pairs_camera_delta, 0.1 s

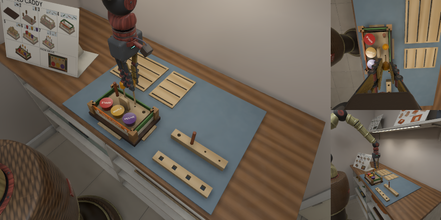R -115 -98 700, -2 61 79, 60 -63 50, 20. Base. Camera 695, 3 -61 -79

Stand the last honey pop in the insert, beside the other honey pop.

position x=-2 y=+2 z=+3 rotation rx=+0.2 ry=-0.2 rz=+0.2 grip=-8 | base forward=+0 left=+0 turn_left=+0.0
